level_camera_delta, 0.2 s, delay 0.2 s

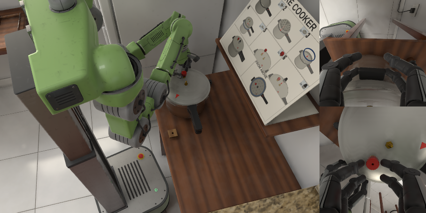R 52 939 853, 0 100 0, -52 0 -85, 31, tips 18 -24 147, 18 24 146, -18 23 146, -18 -23 147. L 50 1010 939, 5 97 -25, 98 0 22, 43, tips 18 30 147, 18 -30 147, -18 -35 147, -18 34 147. Base. Camera 1911, -4 82 57, 100 5 0

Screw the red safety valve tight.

R499500483500389500501t500500499i500500500m500500500r500500499 L500500500500500500501t500500500i500500499m500542485r500460486 B500500500
